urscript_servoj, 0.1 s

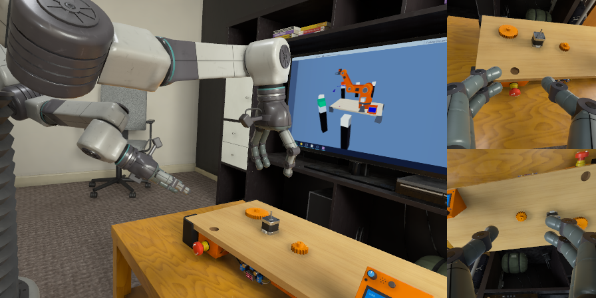R joints 48 35 -31 82 42 -89 -70, 697 -398 316, 18 0 -98, 0 100 0, 61, tips 0 -40 146, 12 39 146, -12 39 146. L joints 36 -6 -64 75 146 61 -13, 564 -185 219, 83 -13 -54, -7 -99 13, 52, tips 0 35 145, 12 -34 147, -12 -34 147. Torso joints 173. Camera 245 -847 447, 56 81 -16, 83 -56 6
servoj([0.8453, 0.6152, -0.5496, 1.4238, 0.7272, -1.5490, -1.2294]) # right
rq_move(131) # right
set_thumb([0.000, -0.040, 0.146]) # right
set_index([0.012, 0.039, 0.146]) # right
set_middle([-0.012, 0.039, 0.146]) # right
servoj([0.6235, -0.1069, -1.1243, 1.3093, 2.5557, 1.0686, -0.2191]) # left
rq_move(150) # left
set_thumb([0.000, 0.035, 0.145]) # left
set_index([0.012, -0.034, 0.147]) # left
set_middle([-0.012, -0.034, 0.147]) # left
set_torso([0.173])

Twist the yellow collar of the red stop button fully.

servoj([0.8501, 0.6367, -0.5271, 1.4876, 0.7320, -1.5744, -1.2121]) # right
rq_move(130) # right
servoj([0.6332, -0.0959, -1.1263, 1.3621, 2.5420, 1.0964, -0.2340]) # left
rq_move(149) # left
set_thumb([0.000, 0.035, 0.146]) # left
set_index([0.012, -0.034, 0.146]) # left
set_middle([-0.012, -0.034, 0.146]) # left
set_torso([0.149])
